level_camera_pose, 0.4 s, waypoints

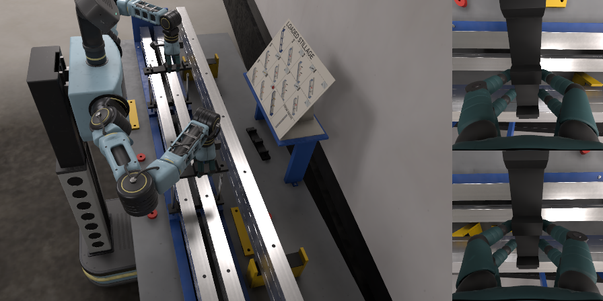R -1 966 795, -1 100 0, -26 0 96, 33, tips 19 -25 130, 19 24 130, -19 24 131, -19 -25 131. L -162 967 1373, 0 100 0, -27 0 96, 33, tips 19 23 130, 19 -27 130, -19 -25 130, -19 24 130. Base. Camera 1265, 6 74 67, 100 -8 0
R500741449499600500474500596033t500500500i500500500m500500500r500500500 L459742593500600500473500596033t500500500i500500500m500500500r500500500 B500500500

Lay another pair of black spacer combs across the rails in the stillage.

R499746448500600500474500596019t500522493i500464482m500464482r500538481 L459746592500600500475500597019t500477491i500532487m500535483r500469487
